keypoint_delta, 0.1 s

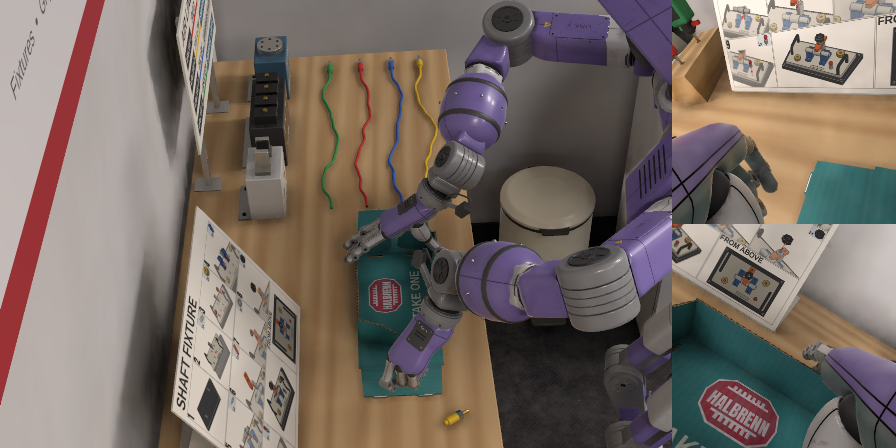R 33 1457 1440, 0 99 -11, -100 -1 -4, 96, tips 16 -37 105, 27 143 97, 5 144 111, -18 145 98. L 35 1448 1177, 1 98 21, 69 -16 70, 32, tips 15 -14 108, 16 -79 109, 6 -44 74, -10 -40 66. Base. Camera 1498, -4 68 73, 100 6 0

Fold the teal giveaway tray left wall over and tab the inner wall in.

R503518501492503501493495502t499501500i500500500m500496503r500500500 L497502499504499504498501498t500500500i500500500m500500500r500500499
